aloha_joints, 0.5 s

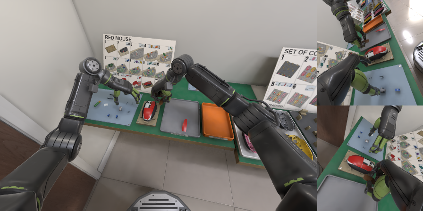R joints 67 17 -59 79 69 -81 -14, 535 -17 68, -6 -16 -99, 40 90 -17, 5, tips 18 32 106, 18 61 108, 6 44 66, -10 41 59, -22 40 54. L joints 48 18 -16 78 63 -103 -54, 539 157 64, 0 0 -100, -16 99 0, 84, tips 15 3 125, 24 -96 126, 6 -96 125, -10 -40 66, -22 -39 60. Torso joints 380. Base. Head 0 48. Camera 103 1 522, 67 0 -74, 0 -100 0
[0.840, 0.310, -0.275, 1.366, 1.094, -1.791, -0.951, 0.88, 0.015, 0.003, 0.125, 0.024, -0.096, 0.126, 0.006, -0.096, 0.125, -0.010, -0.040, 0.066, -0.022, -0.039, 0.060, 1.167, 0.302, -1.027, 1.383, 1.204, -1.410, -0.252, 0.06, 0.018, 0.032, 0.106, 0.018, 0.061, 0.108, 0.006, 0.044, 0.066, -0.010, 0.041, 0.059, -0.022, 0.040, 0.054, 0.380, 0.000, 0.000, 0.000, -0.002, 0.836]

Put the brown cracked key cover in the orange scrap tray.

[0.928, 0.217, -0.539, 1.332, 1.246, -1.759, -1.016, 0.87, 0.015, 0.002, 0.124, 0.024, -0.097, 0.126, 0.006, -0.096, 0.125, -0.010, -0.040, 0.065, -0.021, -0.040, 0.060, 1.065, 0.673, -0.967, 1.708, 1.154, -1.328, -0.189, 0.00, 0.018, 0.035, 0.105, 0.019, 0.057, 0.106, 0.006, 0.044, 0.066, -0.010, 0.041, 0.059, -0.021, 0.040, 0.054, 0.380, 0.000, 0.000, 0.000, -0.005, 0.834]
